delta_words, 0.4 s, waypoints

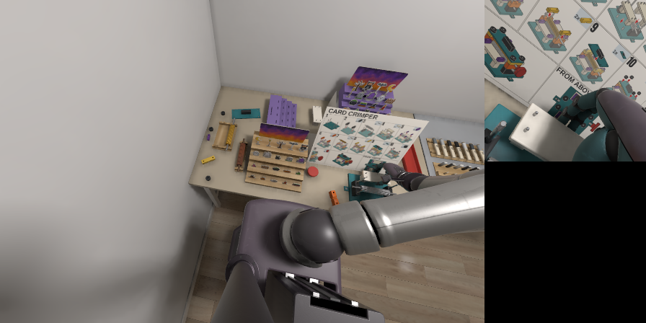R 635 805 299, 1 100 -1, 19 1 98, 45, tips 15 17 124, 24 77 125, 6 77 126, -10 43 56, -22 42 51. Base. Camera 882, 0 90 43, 100 0 0

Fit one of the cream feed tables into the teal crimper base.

R down 6 close 14t501516497i499493499m499492498r500500500l501500500 B500500500
